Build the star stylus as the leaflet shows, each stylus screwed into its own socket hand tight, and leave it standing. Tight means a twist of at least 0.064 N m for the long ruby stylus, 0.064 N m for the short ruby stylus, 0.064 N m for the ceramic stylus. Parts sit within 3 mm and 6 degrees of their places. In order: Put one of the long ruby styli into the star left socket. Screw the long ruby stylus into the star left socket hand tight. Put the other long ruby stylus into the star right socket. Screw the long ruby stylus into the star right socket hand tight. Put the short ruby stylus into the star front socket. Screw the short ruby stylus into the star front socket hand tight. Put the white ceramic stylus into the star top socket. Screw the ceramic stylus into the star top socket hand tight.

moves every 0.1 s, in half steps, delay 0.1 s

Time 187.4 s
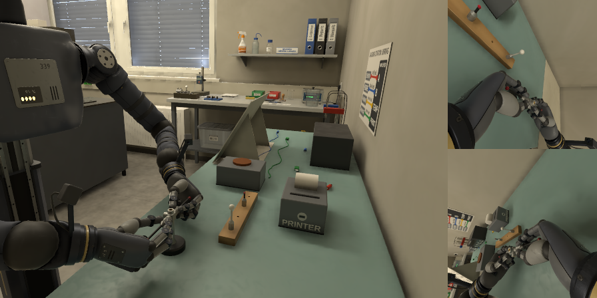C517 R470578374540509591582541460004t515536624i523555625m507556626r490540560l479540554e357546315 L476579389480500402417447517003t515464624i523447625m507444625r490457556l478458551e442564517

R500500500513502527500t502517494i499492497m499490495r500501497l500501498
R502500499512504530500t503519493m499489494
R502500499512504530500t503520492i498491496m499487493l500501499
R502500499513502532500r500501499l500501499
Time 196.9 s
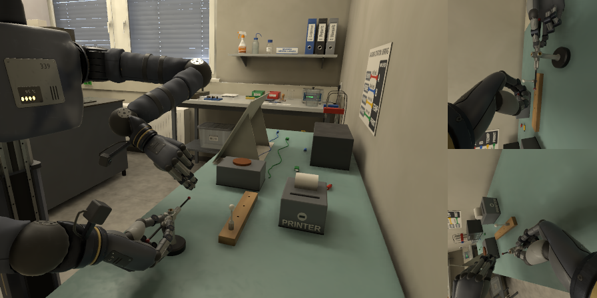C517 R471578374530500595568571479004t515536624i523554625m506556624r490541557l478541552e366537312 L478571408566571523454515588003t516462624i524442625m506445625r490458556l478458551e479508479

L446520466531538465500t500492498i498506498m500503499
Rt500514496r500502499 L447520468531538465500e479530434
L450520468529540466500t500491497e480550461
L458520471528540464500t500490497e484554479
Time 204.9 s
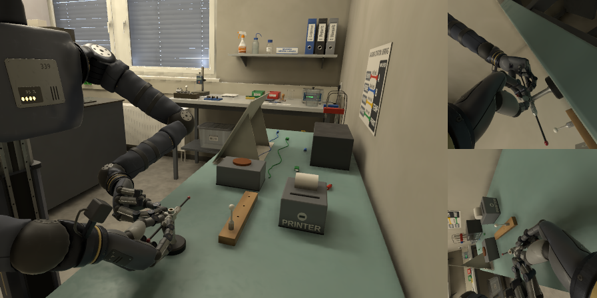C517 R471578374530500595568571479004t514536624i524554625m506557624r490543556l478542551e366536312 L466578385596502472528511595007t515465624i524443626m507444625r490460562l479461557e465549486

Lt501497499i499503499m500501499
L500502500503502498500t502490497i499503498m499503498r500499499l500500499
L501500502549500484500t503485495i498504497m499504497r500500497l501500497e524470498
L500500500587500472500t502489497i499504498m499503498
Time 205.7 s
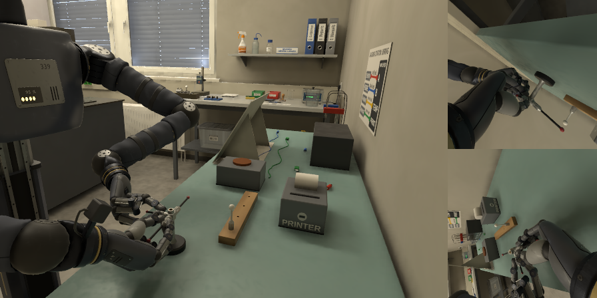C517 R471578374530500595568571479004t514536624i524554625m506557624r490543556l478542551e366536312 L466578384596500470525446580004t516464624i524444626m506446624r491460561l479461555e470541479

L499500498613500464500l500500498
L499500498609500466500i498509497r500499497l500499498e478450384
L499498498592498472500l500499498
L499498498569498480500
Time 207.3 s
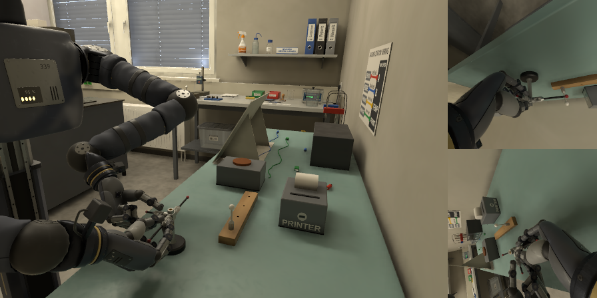C517 R471578374530500595568571479004t514536624i524554625m506557624r490543556l478542551e366536312 L465578384596499472512412546009t515466624i524441626m506442625r490459557l478459552e470530458

L500502500388502533500
L500502500386504534500e477568591
L501502502386504534500i499498500m500499500r500500502l501500502e467568569
L498502501399504529500t500496500i499507499m500505500r500501509l501502508
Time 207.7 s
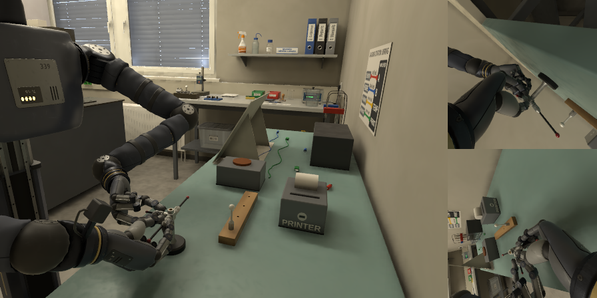C517 R471578374530500595568571479004t514536624i524554625m506557624r490543556l478542551e366536312 L465578385596499473527481595009t515465624i524441626m506442625r490459557l478459552e469543480

L497504499419504523500e463550516
L499502498448502513500t500500501
L500502500483502503500t501497499i499502499m500500499
L501502502527500492500t502490497i499504498m500502498r500499498l500499498
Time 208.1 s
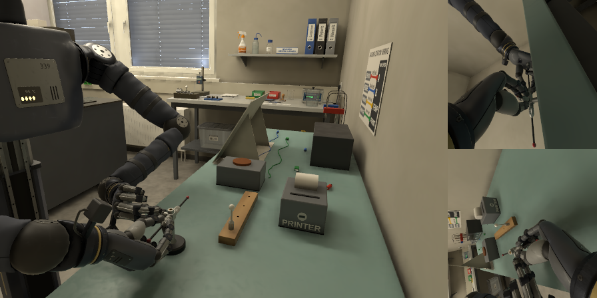C517 R471578374530500595568571479004t514536624i524554625m506557624r490543556l478542551e366536312 L465579384596499472527533590006t514466625i524444626m506445626r490460566l479461560e462554485

L501500502571498479500t503484494i498506497m500504497r500500497l501500497e529460495
L500500500597498469500i498508497m500506497r500500497l501500497e540442473
L499500498608498467500i498509497m500506497r500500497l501499497
L499500498612498467500r500500497l501500497e530434423
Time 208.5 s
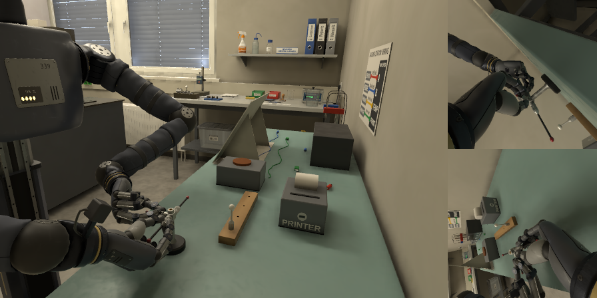C517 R471578374530500595568571479004t514536624i524554625m506557624r490543556l478542551e366536312 L465579385596498472526476593003t515462624i524443626m506445625r490460563l479461557e467547483

L499500498612498467500r500500497l500500498
L499500498614498466500r500500497l500500498e501440392
L500500500614498466500
L500500500602498470500r500499497l500499498
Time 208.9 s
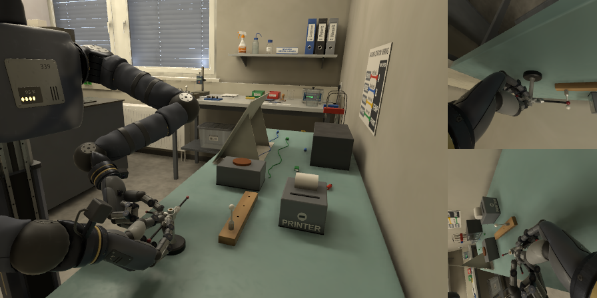C517 R471578374530500595568571479004t514536624i524554625m506557624r490543556l478542551e366536312 L465578384596498471510409541003t515463624i524444626m506445624r490460559l479461554e471533464

L498500501581496477500
L498500501549496486500t501493498i499504499m500503499r500500499
L499500503516498496500t500501500i500501500m500501500r500501501l500501501
L501500502473500508500t500502500i500499500m500498500
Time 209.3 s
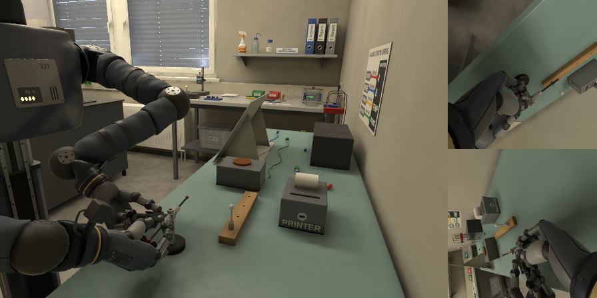C517 R471578374530500595568571479004t514536624i524554625m506557624r490543556l478542551e366536312 L465578384596499471496400491004t515463624i524443626m506445625r491460557l479460552e466527447

L501502502428500522500t500502500i500498500m500498500r500500501
L502502503400500531500e533528596
L502500503389502535500
L501500502384502535500
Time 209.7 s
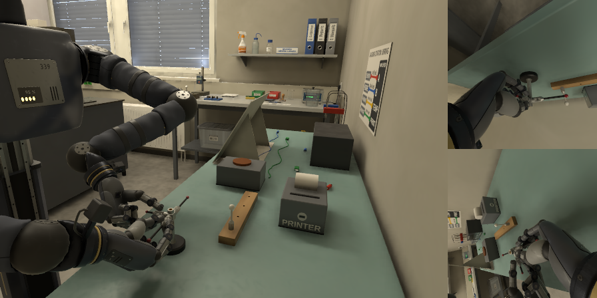C517 R471578374530500595568571479004t514536624i524554625m506557624r490543556l478542551e366536312 L465579385596498472512411545009t515466624i525441626m506442625r491460559l479461553e470531459

L500500500384502535500m500500499e491562606
L500500500386504534500t500499500
L500502500386504534500e464568571
L498504501398504530500t500496500i499508499m500503500r499500507l500500506
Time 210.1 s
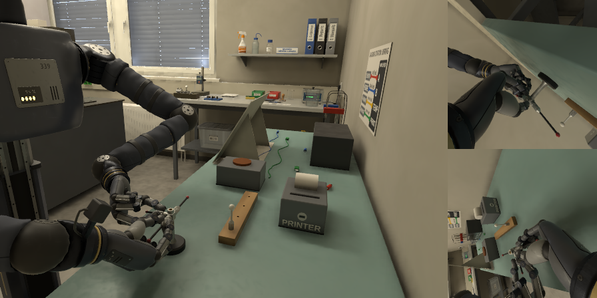C517 R471578374530500595568571479004t514536624i524554625m506557624r490543556l478542551e366536312 L465579385596499473526481595009t515465624i525441626m506442624r491460559l479461553e468544481

L497502499417504524500m500503501e466550517
L498502501446504514500t500501500i499506499m500503501
L500500500481502504500t501496498i499503498m500500499
L500500500526500490500t502490497i498505498m500503498r500499498l501500499
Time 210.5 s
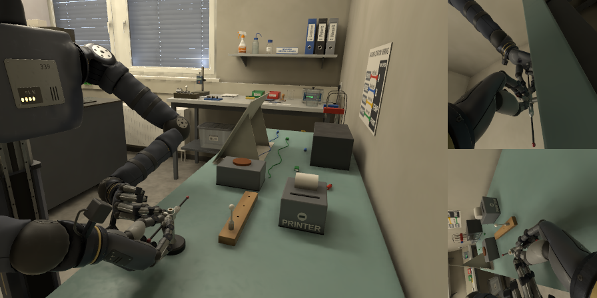C517 R471578374530500595568571479004t514536624i524554625m506557624r490543556l478542551e366536312 L465579385596499472527533590006t514465625i525445626m506444626r490460565l478461559e461555486

L500500500570500477500t502486496i498506498m499504497r500500497l501500497e529460495
L500498500598498470500t501489497e541440475
L500498500608498467500i498507497r500500497l501500497
L499498498612500467500t501489497i498509497r500500497e531432425
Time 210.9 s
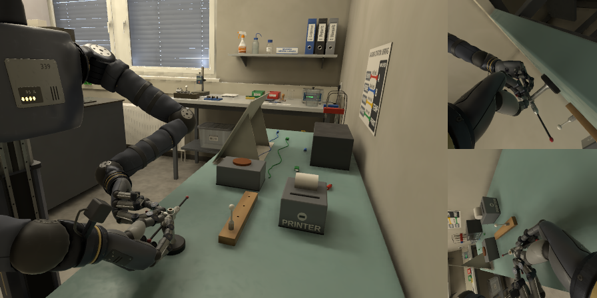C517 R471578374530500595568571479004t514536624i524554625m506557624r490543556l478542551e366536312 L465579385596498472526476593004t515463624i524443626m506444625r490460563l479461557e466547484

L499500498612498467500t501488496m500505498l501499498
L499500498614498466500i498509497r500499497l500500498
L499500498614498466500l500500498e486448384
L499500498602498470500r500499497l500500498
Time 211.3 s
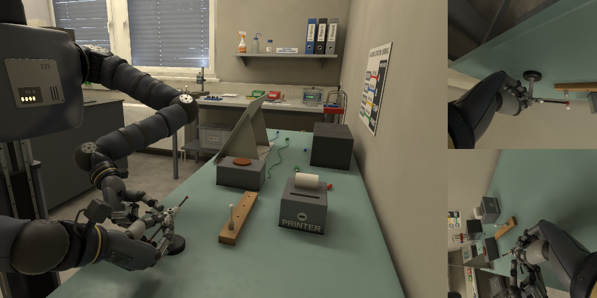C517 R471578374530500595568571479004t514536624i524554625m506557624r490543556l478542551e366536312 L465578385596498471510409541003t515463624i524444626m505444625r490459559l479460554e471534465

L499500498580496476500
L500500500553496484500
L500500500524498494500r500499499l500499499
hold
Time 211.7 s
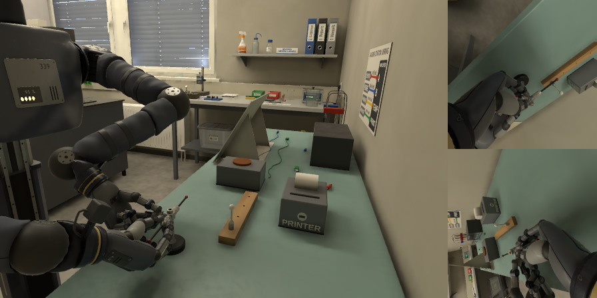C517 R471578374530500595568571479004t514536624i524554625m506557624r490543556l478542551e366536312 L465578384596498471495401489003t515463624i524444626m505444625r490459557l479460552e466528447

hold
Lt500488495m500505497r500499499l500499499
L500500500498498501500t500492497i499506498m500504498
L499500498495492503500t500498499i500502499m500501499l501500500
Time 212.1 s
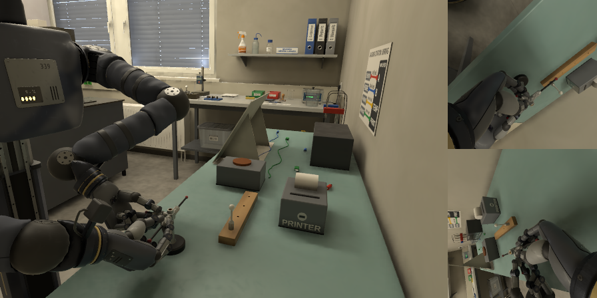C517 R471578374530500595568571479004t514536624i524554625m506557624r490543556l478542551e366536312 L465578384596499471495401489003t515463624i524444626m505444624r490458556l478459551e465528446

L498500497481490506500t500501500i500499500m500499500r500501501l500501501
L499502498444494515500t500502500i500497500m500498500
L500502500410498523500t500502500m500497500
L501500502391500527500i499498500m500498500
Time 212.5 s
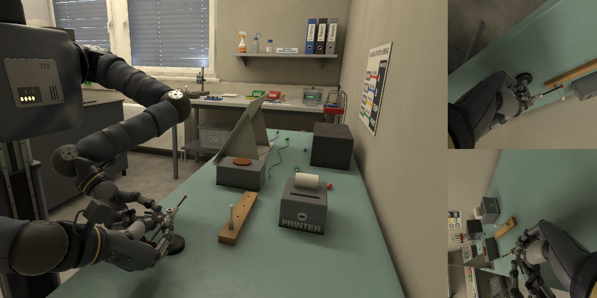C517 R471578374530500595568570479004t514536624i524554625m506557624r490543556l478542551e366536312 L465578384597499477503402519008t514465624i525442626m505442625r490459557l478460552e466530450

L502500503388502529500t501501500m500499500e517544605
L501502502387504527500t501500500m500501500
L500502500385504528500e484562594
L500502500385502528500e470564574
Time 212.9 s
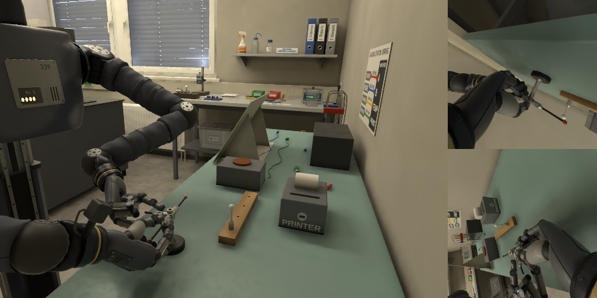C517 R471578374530500595568571479004t514536624i524554625m506557624r490543556l478542551e366536312 L465579384598500478519452586010t515466624i524441626m505441625r490459557l478460552e469541472

L500502500390502525500t500496501i500508499m501503501r500501509l501501508e463562548
L498502501408504520500i500503499m501503501
L497502499434504514500t500496500m501504500l501501506
Lt500501499m500506500
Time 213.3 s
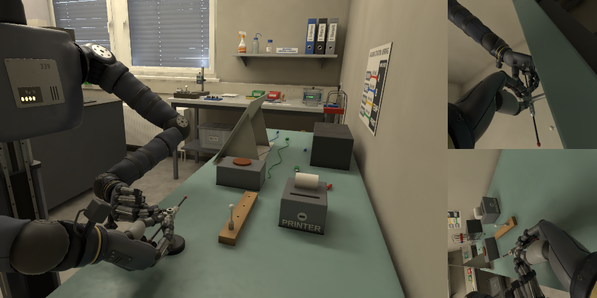C517 R471578374530500595568571479004t514536624i524554625m506557624r490543556l478542551e366536312 L465579384597500477522526594006t515465625i524443626m506443626r490460565l479461559e462554483

L500502500509500495500t501493498i499506499m500502499
L502500499554498486500t502488496i499508498m499504497r500500498l500500498e527468494
L502500499590498477500t502485496r500500497l501500497
L502500499609500473500t502487496i498508497e539438462
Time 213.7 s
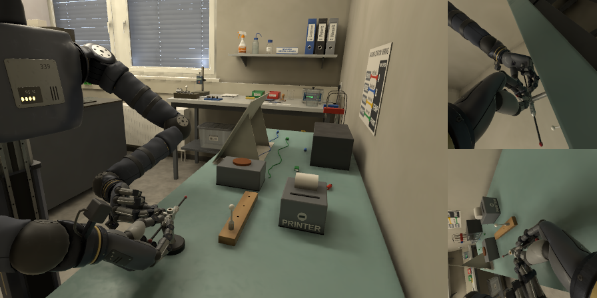C517 R471578374530500595568570479004t514536624i524554625m506557624r490543556l478542551e366536312 L465579384597499477523506597004t515464624i525444626m506445625r490460565l479461559e462553483

Rt501514495 L500500500613500473500t502487496i498508497m500504498r500500497l501499497
L499500498615500472500t502486496i498509497m500505498r500500497e522436412
L499500498615498472500t502485495i497510497l500500498
L499500498615498472500r500500497l500500498
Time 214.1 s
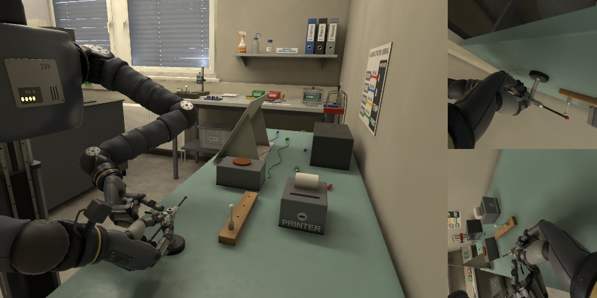C517 R471578374530500595568570479004t514536624i524554625m506557624r490543556l478542551e366536312 L465578384597498476515427566003t515463625i525444626m506445625r490460561l479460555e469540470

L499500498609498473500m500506497l500500498
L500500500591498479500i498510496r500499497l500499498
L500500500565496484500t501489496i499507497m500504498r500500499l500500499
Lt500497499i499502499m500501499r500500501l500500501
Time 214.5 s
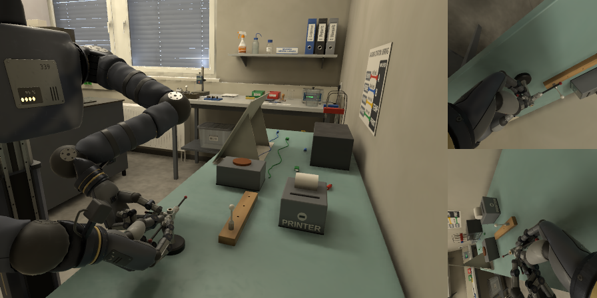C517 R471578374530500595568571479004t514536624i524554625m506557624r490543556l478542551e366536312 L465578384597499476499400498003t515463625i524444626m506445625r491459558l479460553e466531449

L501500502492498502500t500501500i499499500m500499500
L501500502444500515500t500502500i499498500m500498500e522508547
L501502502408500524500t500503500i500497500m500497500
L501502502391502527500t500503500i500497500m500497500
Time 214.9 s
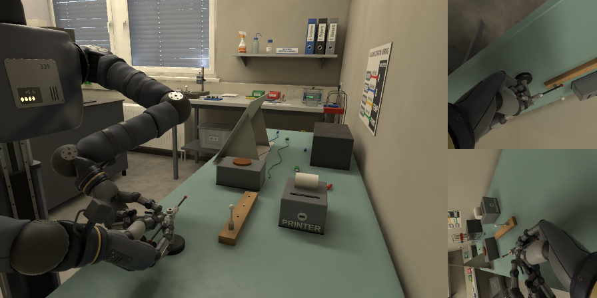C517 R471578374530500595568570479004t514536624i524554625m506557624r490543556l478542551e366536312 L465578384597499477503402519007t515465625i524441626m506443625r491460560l479460554e466531450

L501500502385502528500i500497500m500497500
L501500502385502528500t500501500i500497500m500499500r500500502l500500501e500554603
L500502500385502528500t501500500i500500499r500500503l500501502
L500502500385504528500r499500504l501502503e471564576
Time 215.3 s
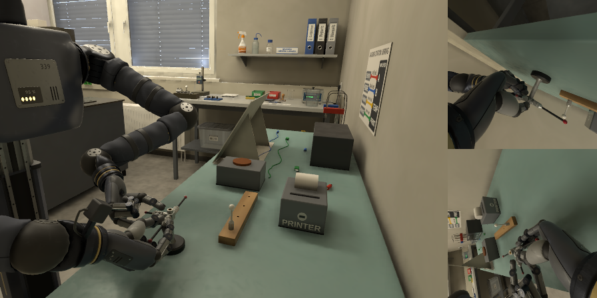C517 R471578374530500595568571479004t514536624i524554625m506557624r490543556l478542551e366536312 L465578384598499478519452585013t514467625i524438626m506440625r491460561l479460554e469541472

L498502501388504526500t500494500i500508499m500505500r499500505l500501505e464560550
L498502501407504522500i500506500
L497502499433504515500t500494500i500506500m500505500r500500502
Lt501497499i499502499m500500499
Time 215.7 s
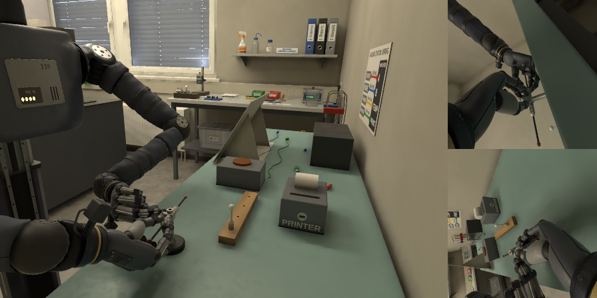C517 R471578374530500595568570479004t514536624i524554625m506557624r490543556l478542551e366536312 L465579384597500477522526594006t514464625i525443626m506444626r490460566l478461559e462554483

L500502500507500496500t502491497i498504498m500503498r500500499l501499499
L502500499554498486500t503486495i498505497m500505497r500500497l501500497e525468495
L502498499593498478500i498507497
L499500498609500473500r500500497l501500497e540440461
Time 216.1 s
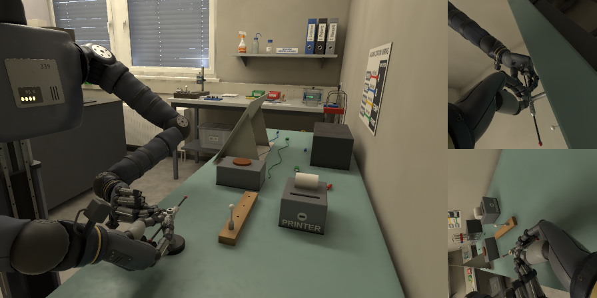C517 R471578374530500595568570479004t514537624i524554625m506557624r490543556l478542551e366536312 L465579384597499478523506597004t515463625i524443625m506444625r490460564l479461558e462554483

L499500498612500472500t501486495i498508497r500500497l501499497
L499500498615500472500m500505498e522436412
L499500498613498473500r500500497l500500498
L499502498613498473500i499509497r500499497l500500498
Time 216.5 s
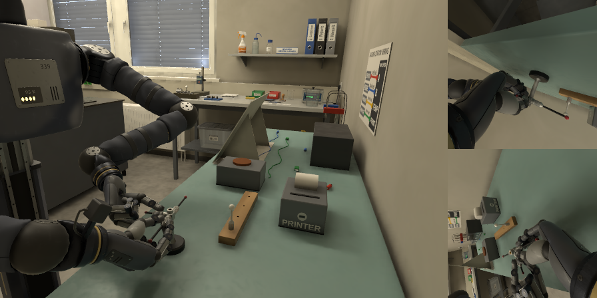C517 R471578374530500595568571479004t514536624i524554625m506557624r490543556l478542551e366536312 L465578384597498476515427566004t515462624i524442625m506444625r490460561l479460555e469540471

L500502500609498473500
L500500500593498478500
L500500500569496484500i498508498r500499498l500499498
L498500501535496492500
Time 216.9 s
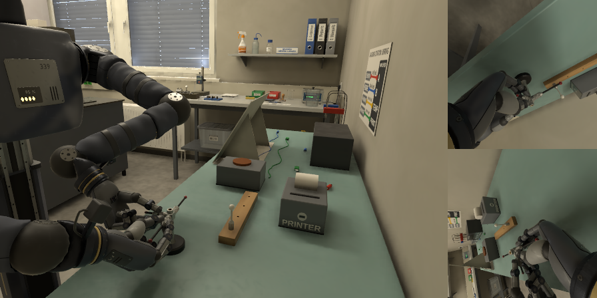C517 R471578374530500595568571479004t514536624i524554625m506557624r490543556l478542551e366536312 L465578384597499476498400498003t515462624i525443625m507444625r490459558l479460553e466532450

L499500503511498499500t501488496i498507498
Lt501490497i498506498m499504498r499499499l500499499
Lt501488496i498507497m499505497
L500500500497498499500t501491497i499505498m500504498r500499499
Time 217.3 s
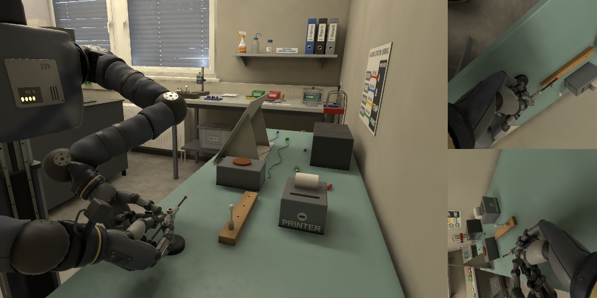C517 R471578374530500595568571479004t514536624i524554625m506557624r490543556l478542551e366536312 L465578384597500476497401488004t515463624i524443626m506444625r490458556l478459551e464531445

L500500500491498500500t501497499i500501499m501501499r501500500
L498502501478500506500t500501500i500499500m501499500r501501501l500501501
L499502503443500513500t500502500i500498500m500498500e522510547
L501502502407500522500t500503500i500497500m500497500
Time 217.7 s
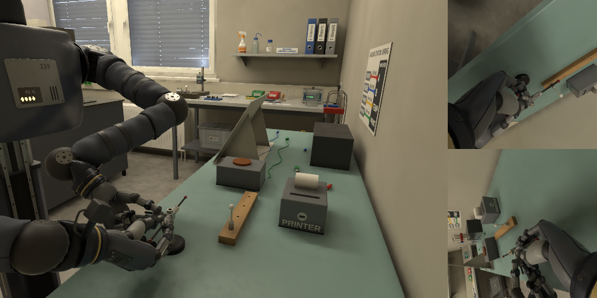C517 R471578374530500595568571479004t514536624i524554625m506557624r490543556l478542551e366536312 L465578384597499477499400501007t514464625i524442626m507443625r491458557l478459551e464532447

L501500502391502527500i500497500
L501500502385502528500t501501500
L500500500383502529500e500552603
L500500500384504526500r499501504l500500502
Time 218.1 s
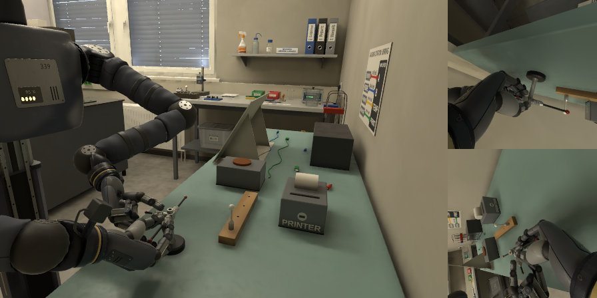C517 R471578374530500595568571479004t514536624i524554625m506557624r490543556l478542551e366536312 L465579384598499479515433573012t515466625i524439626m507440625r491459557l478459552e469539467

L500500500384504526500i499501500l501501505e471562576
L498502501388504526500t500494500i499506500m500505500r499501508l501501507
L497502499408504520500r500500506l501501506e464550525
L497502499433504515500t500494499i500507499m500505500
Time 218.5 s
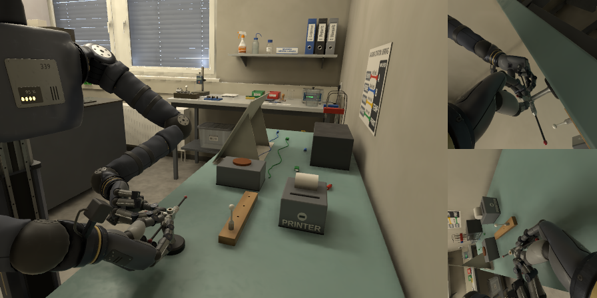C517 R471578374530500595568571479004t514536624i524554625m506557624r490543556l478542551e366536312 L465579384598500478521512597008t515465625i524441626m507442625r490460564l479461558e463552483

Li500503499m499502499
L500500500507500496500t502490497i499504498m499504498r500500499l500500499
L502500499556498485500t503487496i498505498m499505497r500500497l501500497e524472498
L502500499591498479500e539450483
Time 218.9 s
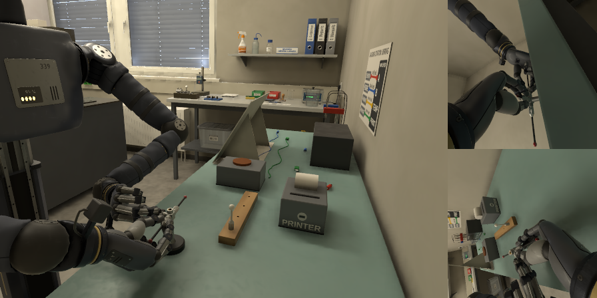C517 R471578374530500595568571479004t514536624i524554625m506557624r490543556l478542551e366536312 L465579384598499478522523595005t514463625i524443626m506444625r490460565l479461559e460556484

Rt500513495i499494497 L499500498607500474500i499507498r500500497l501500497
L499500498613500473500t501487495i499508497m500505498r500500497l500500497e532440439
L499500498613498473500t501486495i498509497
L499500498615498472500t501484495m500506498r500500497l500500498e508444399
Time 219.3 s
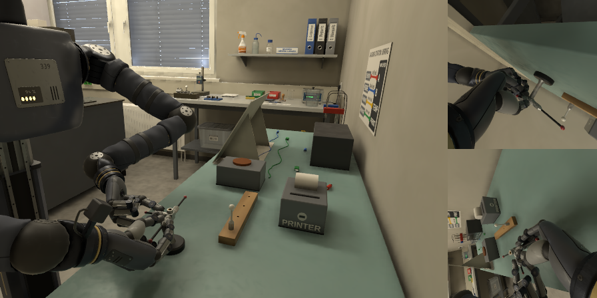C517 R471578374530500595568571479004t514536624i524553625m506557624r490543556l478542551e366536312 L465578384597498478517444581003t515463625i524443626m506444625r490460561l479461555e467545476

L499500498616498474500r500499497l500499498
L499500498610496475500l500499498
L500500500591496479500t501484494i498509497m500505497r500499498l500499498
L500500500567498485500t501489496i499507498m500504498
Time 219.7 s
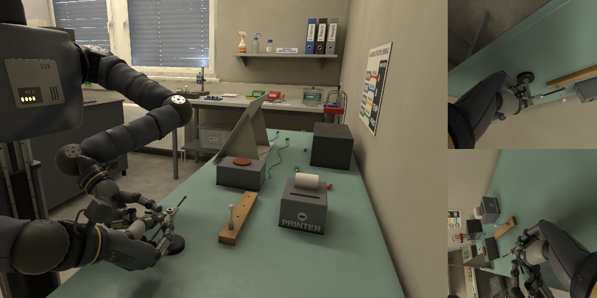C517 R471578374530500595568571479004t514536624i524553625m506556624r490543556l478542551e366536312 L465578384597498477501401512003t515462625i524443626m506445625r490459558l479460553e467534454

Lt500497499i500502499m500501499r500500501l500500501
L501502502490498503500t500501500i500499500m500499500
L501502502443498513500t500502500i499498500m500498500
L501502502407500522500t500503500i500496500m500496500
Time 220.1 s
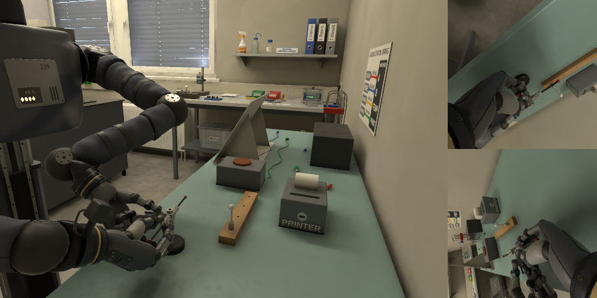C517 R471578374530500595568571479004t514536624i524553624m506557624r490543556l478542551e366536312 L465578384597499477499400501006t515464625i524442626m506444625r490459559l478460553e464532447

L501500502391502527500t500503500i500497500e527532602
L501500502385502528500i500498500
L501500502385502528500r500500502l500500501e499552604
L500500500385504528500t500500499i500501499r500501504l500500502
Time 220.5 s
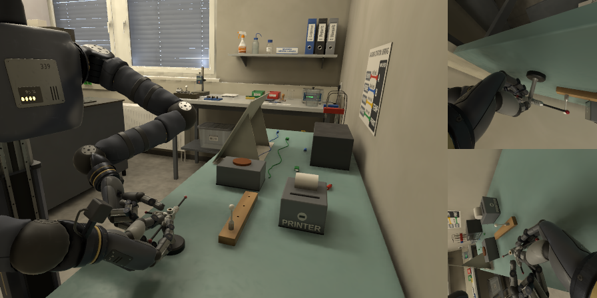C517 R471578374530500595568571479004t514536624i524553624m506556624r490543556l478542551e366536312 L465579384598499479515434573013t515467625i524439626m506440625r490459559l478460553e468540467

L500502500384504526500t500499499r500501504e470562574
L498504501388504526500t500493499i500507499m500505500r500500505l501501505
L497502499406504520500t500495500i500505500e463548523
L499502498433502515500i500505500m500505500
